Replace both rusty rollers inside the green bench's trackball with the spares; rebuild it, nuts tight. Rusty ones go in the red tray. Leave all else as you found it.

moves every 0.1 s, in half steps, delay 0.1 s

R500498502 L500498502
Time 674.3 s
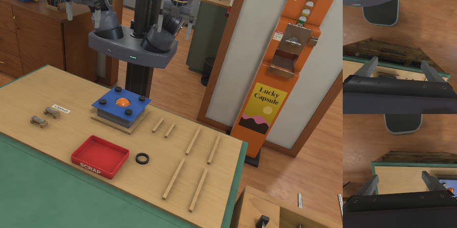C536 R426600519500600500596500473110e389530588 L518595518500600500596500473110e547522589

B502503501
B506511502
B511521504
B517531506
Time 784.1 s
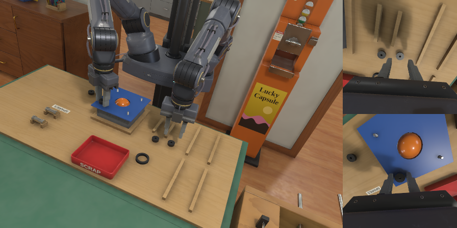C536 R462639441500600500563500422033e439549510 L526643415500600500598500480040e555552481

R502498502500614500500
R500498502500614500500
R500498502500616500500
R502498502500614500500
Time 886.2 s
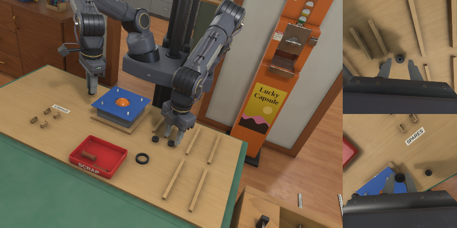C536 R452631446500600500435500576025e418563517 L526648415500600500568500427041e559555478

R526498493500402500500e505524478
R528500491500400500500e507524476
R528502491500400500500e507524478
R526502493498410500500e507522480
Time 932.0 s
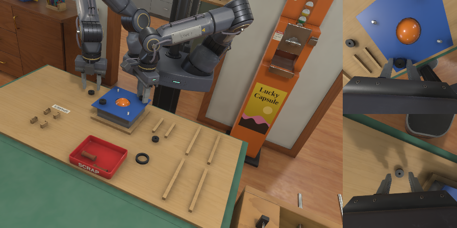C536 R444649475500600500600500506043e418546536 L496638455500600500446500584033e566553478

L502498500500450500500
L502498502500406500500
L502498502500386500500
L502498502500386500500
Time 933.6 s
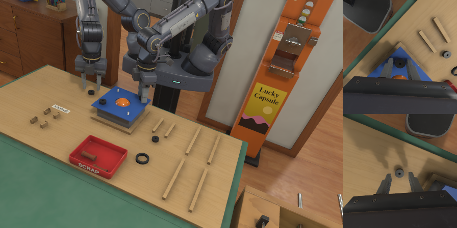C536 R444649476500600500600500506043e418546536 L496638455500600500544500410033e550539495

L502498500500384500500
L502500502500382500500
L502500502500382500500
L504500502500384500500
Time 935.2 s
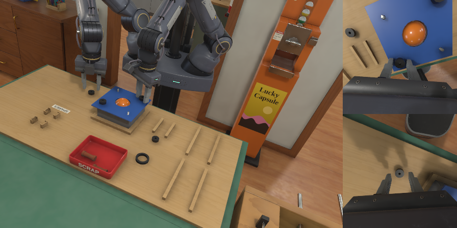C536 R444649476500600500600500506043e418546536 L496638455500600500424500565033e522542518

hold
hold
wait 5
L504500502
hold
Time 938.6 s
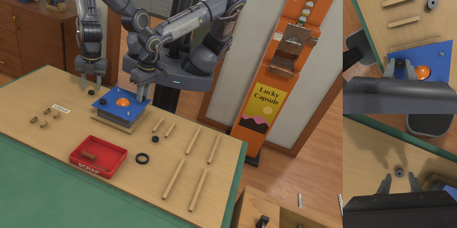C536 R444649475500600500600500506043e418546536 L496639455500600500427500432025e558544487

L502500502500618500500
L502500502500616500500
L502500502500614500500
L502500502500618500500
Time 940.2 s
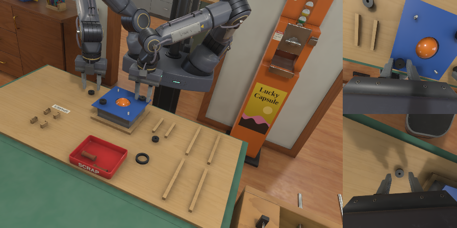C536 R444649476500600500600500506043e418546536 L496639455500600500400500508033e563549482

L502498502498380500500
L502498500498382500500
L502498502500384500500
L502498502500382500500
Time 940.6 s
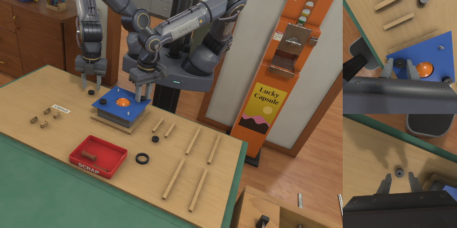C536 R444649476500600500600500506043e418546536 L496639455500600500432500427033e558544487

L502498502500382500500
L502498502500384500500
L502498500500382500500
L502498500500382500500
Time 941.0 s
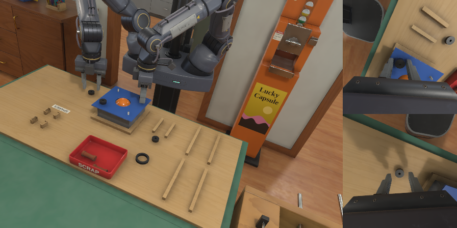C536 R444649476500600500600500506043e418546536 L496639455500600500515500401033e553541492

L502500502500384500500
L502500502500382500500
L504498502500384500500
L502498502498382500500
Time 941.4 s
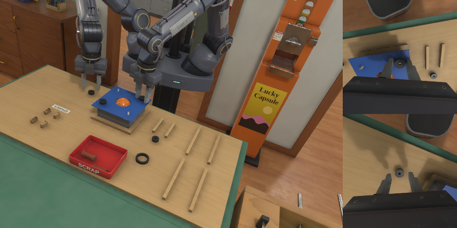C536 R444649476500600500600500506043e418546536 L496639455500600500586500450033e547539498

L502500502500380500500
L502500502500380500500
L504498502500382500500
L502498502500384500500
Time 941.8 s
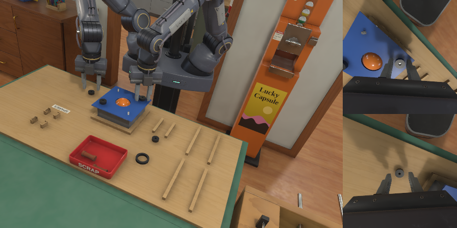C536 R444649475500600500600500506043e418546536 L496639455500600500593500537033e541537504

L502498500500384500500
L502498500500384500500
L504498502498382500500
L504500502498384500500
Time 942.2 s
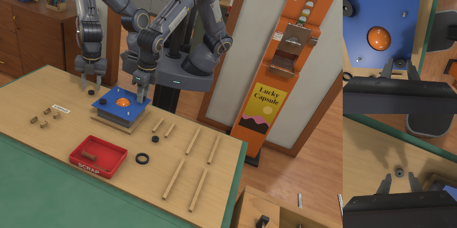C536 R444649475500600500600500506043e418546536 L496639455500600500529500596033e533538509

L502500502500384500500
L502498502500392500467
L502498502500432500500
L502500502500476500500
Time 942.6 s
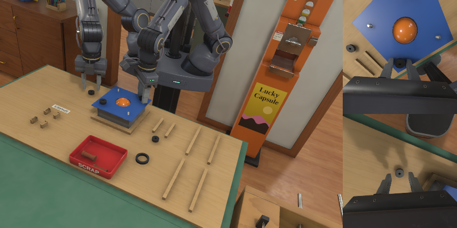C536 R444649475500600500600500506043e418546536 L496639455500600500450500587033e526540516

hold
hold
hold
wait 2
L502500500500548500500
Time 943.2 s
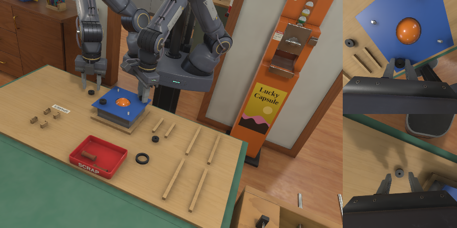C536 R444649476500600500600500506043e418546536 L496639455500600500447500585025e525540516

L502500500500596500500
L502500502500612500500
L502500502500614500500
L502500502500614502500
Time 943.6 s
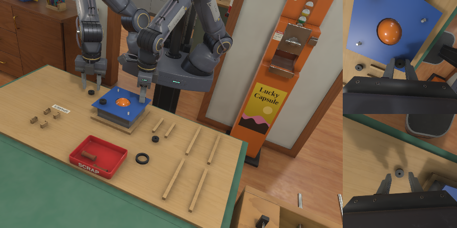C536 R444649475500600500600500506043e418546536 L496639455501600500511500599025e530538512

L502500502500614502500
L502500502500612500500
L502500502500614500500
L502500502502616500500
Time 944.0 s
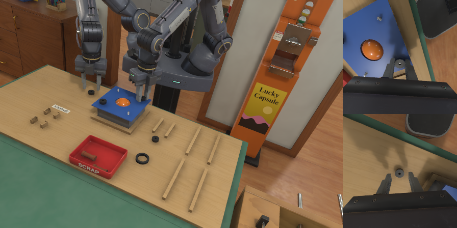C536 R444649475500600500600500506043e418546536 L496639455500600499583500555025e537537507

L502500502502614500500
L502500502502612500500
L502500502500612500500
L502500502500614500500
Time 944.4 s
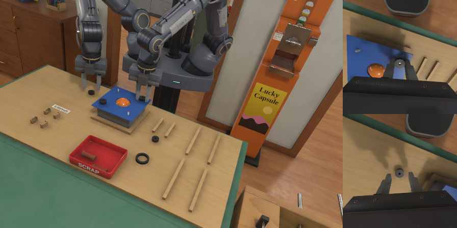C536 R444649475500600500600500506043e418546536 L496639455500600500596500473025e544538500

L504500502500616500500
L504500502500614500500
L504500502500614500500
L504500502500614500500
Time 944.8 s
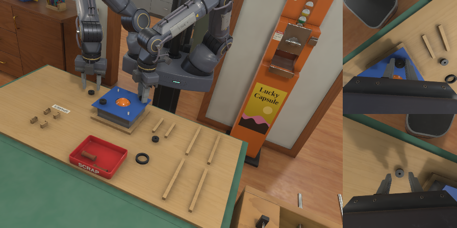C536 R444649475500600500600500506043e418546536 L496639455500600500541500409025e551539495

L504500502500616500500
L504500502500612500500
L504500502500612500500
L502500502500614500500
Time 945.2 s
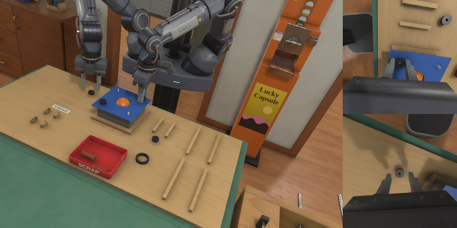C536 R444649476500600500600500506043e418546536 L496639455500600500457500410025e556543489

L502500500500614500500
L502500500500614500500
L502500500500612500500
L502500500500616500500
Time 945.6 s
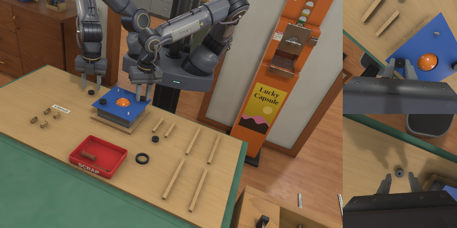C536 R444649476500600500600500506043e418546536 L496639455500600500403500475025e561547484

L502500500500614500500
L502500502500616500500
L502500502500608500500
L504500502500568500500
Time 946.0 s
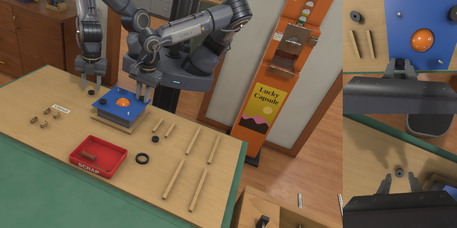C536 R444649475500600500600500506043e418546536 L496639455500600500417500556023e564551480

L504500502500524500500
hold
L504500502500504500500
hold
L504500502500506500500
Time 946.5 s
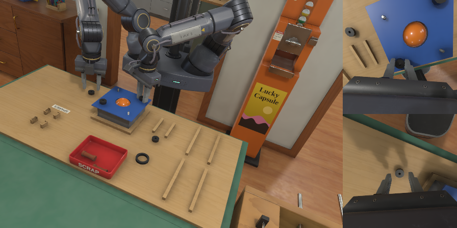C536 R444649476500600500600500506043e418546536 L496639455500600500429500571023e566553479

L504500502500522500500
L504500502500536500500
L504500502500528500500
hold
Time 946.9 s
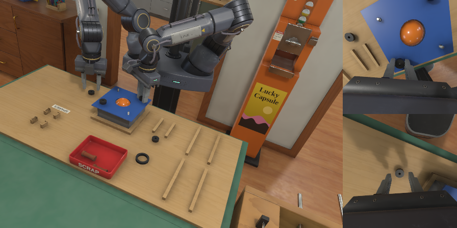C536 R444649476500600500600500506043e418546536 L496639455500600500439500579023e566553478

L504500502500506500500
hold
L504500502500508500500
L504500502500524500500
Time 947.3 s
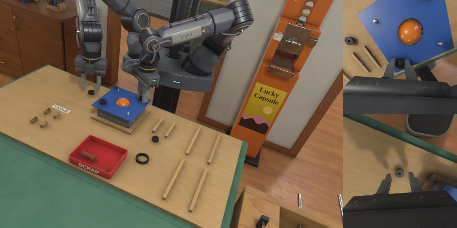C536 R444649475500600500600500506043e418546536 L496639455500600500442500582023e566554478

L502500502500542500500e513532479
L502500502500536500500e517540473
L504500502500518500500
hold
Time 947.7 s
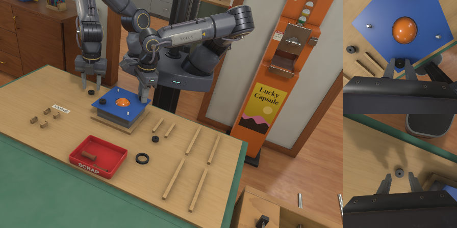C536 R444649475500600500600500506043e418546536 L496639455500600500459500591024e569558475

hold
L504500504500504500510
hold
hold
hold
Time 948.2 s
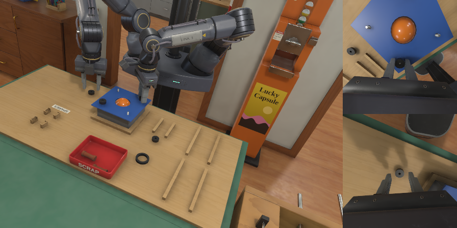C536 R444649475500600500600500506043e418546536 L496639455500600500461500592024e569559475

hold
hold
L500498500500498500500
L500498502500464500500
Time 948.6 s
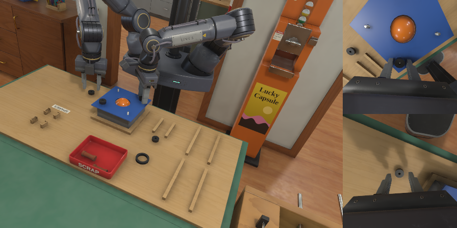C536 R444649476500600500600500506043e418546536 L496639455500600500462500592034e569559474

L502498502500420500500
L502498502500398500500
L500498502500392500500e487484511
L502498500500392500500
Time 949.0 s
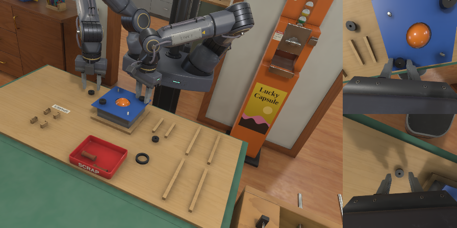C536 R444649476500600500600500506043e418546536 L496639455500600500416500555034e567555477

L502498500500394500500
L502498502500392500500
L502498502498394500466
L502498502498430500500
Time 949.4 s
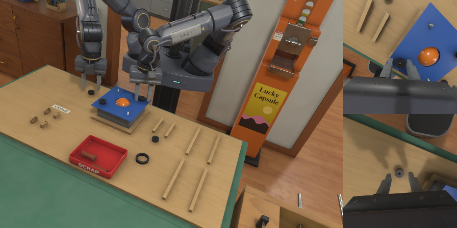C536 R444649475500600500600500506043e418546536 L496639455500600500403500476034e564551480

L502498502500472500500
hold
hold
hold
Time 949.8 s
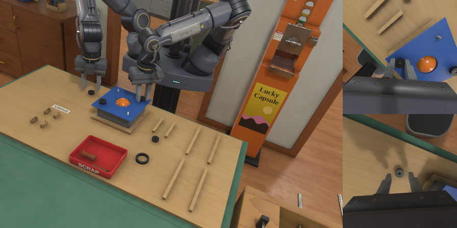C536 R444649475500600500600500506043e418546536 L496639455500600500410500456023e563549482

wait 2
L504500502500532500500
L504500502500558500500
L504500502500546500500
L504500504500520500500
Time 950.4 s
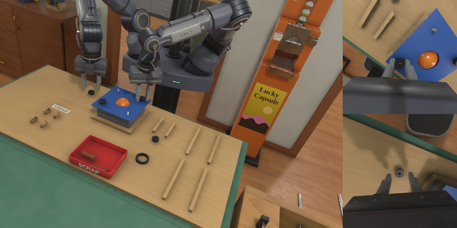C536 R444649475500600500600500506043e418546536 L496639455500600500403500477025e564550481

hold
hold
R502508502 L504500504500504500516
R502516504
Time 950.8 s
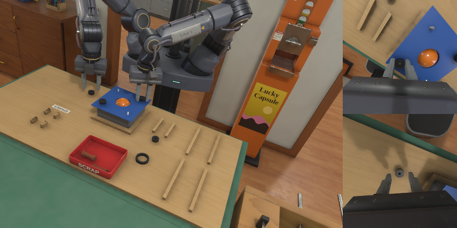C536 R444649475500600500600500506043e418546536 L496639455500600499402500480025e564550481

R502520504
R502520502
R502514500
R500508500500500502460 L502496502500502500500
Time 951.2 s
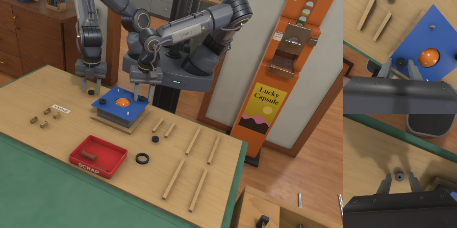C536 R444654476501600500600499506043e418548534 L496639455500600500402500482041e564550481

R500504502500500502460 L502480502
R502500502500500500460 L502464500500500500500
R504498502500500500464 L502462496500492500500
L506472490500480500500
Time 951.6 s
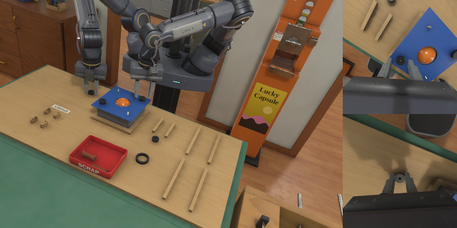C536 R444655476500600500600500506024e418549533 L496634455500600500402500481041e565549482

L515486475500454500500
L522494457500426500500
L527498447500410500500
R502494500 L527500443500404500500
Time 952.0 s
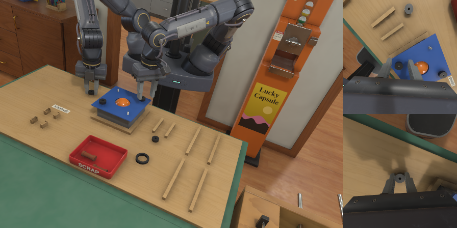C536 R444655476500600500600500506024e418549533 L499632447500600500418500442041e565547483

R502478500 L527498443500404500500e494512494
R502458502498494500500 L529498445500404500500
R506436500500476500500 L531502443498400500500
R514424499500454500500e505482524 L527508443498402500500
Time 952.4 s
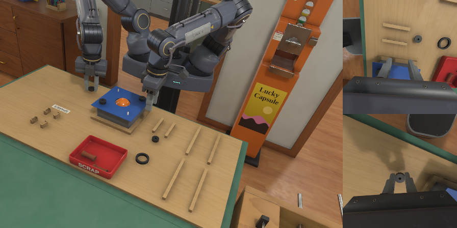C536 R444648476500600500599500510024e419547535 L505632434500600500479500402041e564549482

R520432495500430500500e497492518 L527518443500404500500
R522448493500414500500e494502506 L527528445500406500500
R524464493500408500500e492510496 L522544455498420500500
R526474493500404500500e491516490 L518556467498440500500
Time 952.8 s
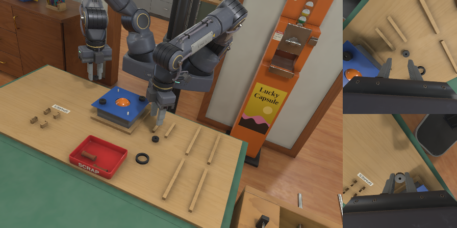C536 R448635474500600500579500562024e419544540 L511637422500600500549500413041e560554479

R526482493500404500500e489522483 L511554483500466500500
R526488493500402500500e487524481 L506546494
R524492493500402502500e487526477 L504526500500498500500
R526494493500404502500e487528475 L502506502
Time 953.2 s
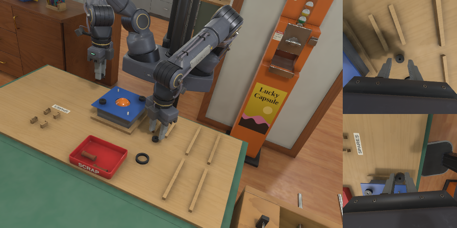C536 R454632472500600500517500599024e416548537 L513648418501600501567500426041e558560475

R526496493500402500500e487530475
R524498493500404500500e487532475
R526498493500402500500
R526498491500402500500
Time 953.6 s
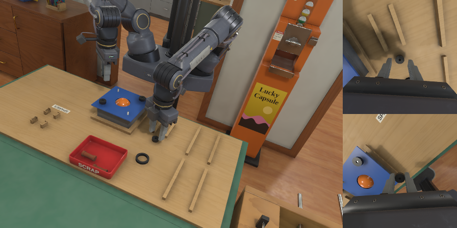C536 R459631470500600500446500584024e414554532 L513648418500600500567500426041e558560475

R526498491500404500500
R526500493500402500500e493536472
R526500493498400500500e494540470
R526502493500402500500e498536470
